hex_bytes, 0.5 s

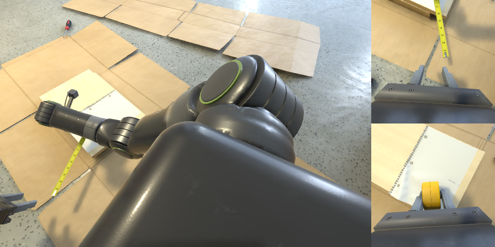R -394 674 443, 7 91 42, 98 0 -18, 39. L -500 650 141, 17 91 38, 92 0 -40, 46. Camera 799, 0 83 55, 100 0 0

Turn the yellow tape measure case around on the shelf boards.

6D99199116BF806A7CBC2800800800800800800949
